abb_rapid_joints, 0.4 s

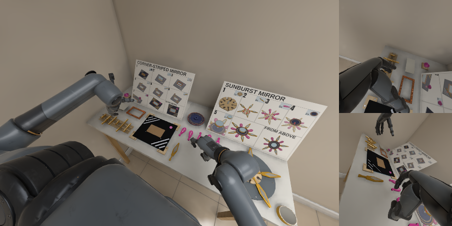R joints 4 24 -49 131 18 -63 0, 397 57 77, 15 18 -97, 48 84 23, 19, tips 17 22 108, 26 71 110, 6 44 75, -13 40 67. L joints -41 63 40 127 -135 88 -28, 375 509 164, 70 7 -71, 53 -72 45, 96, tips 17 13 122, 29 -106 123, 6 -107 125, -18 -107 121. Torso joints 638. Base. Camera 117 42 612, 57 36 -74, 54 -84 0
T_ROB_R: MoveAbsJ [4.1,24.5,-49.1,131.2,18.3,-62.9,0.1], vmax, fine, tool0;
T_ROB_R: g_MoveTo 18.7;
T_ROB_R: Set_thumb [16.9,22.1,107.8];
T_ROB_R: Set_index [26.2,71.0,109.5];
T_ROB_R: Set_middle [5.6,43.7,75.0];
T_ROB_R: Set_ring [-13.1,40.4,66.6];
T_ROB_L: MoveAbsJ [-41.3,63.1,40.4,127.5,-135.1,88.0,-27.6], vmax, fine, tool0;
T_ROB_L: g_MoveTo 96.0;
T_ROB_L: Set_thumb [16.9,12.7,122.0];
T_ROB_L: Set_index [29.1,-106.0,123.5];
T_ROB_L: Set_middle [5.6,-106.9,124.6];
T_ROB_L: Set_ring [-18.0,-107.0,121.0];
Set_torso [638.1];
Set_base [0.0,0.0,0.0];

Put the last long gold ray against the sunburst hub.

T_ROB_R: MoveAbsJ [19.8,13.9,-55.9,118.2,31.3,-71.6,-2.4], vmax, fine, tool0;
T_ROB_R: g_MoveTo 19.0;
T_ROB_R: Set_thumb [16.9,22.3,107.7];
T_ROB_R: Set_index [26.3,71.0,109.5];
T_ROB_R: Set_middle [5.6,43.4,74.3];
T_ROB_R: Set_ring [-13.2,40.5,66.1];
T_ROB_L: MoveAbsJ [-41.3,63.0,40.4,127.4,-135.0,87.9,-27.6], vmax, fine, tool0;
T_ROB_L: Set_thumb [16.8,12.6,122.0];
T_ROB_L: Set_index [29.1,-105.9,123.5];
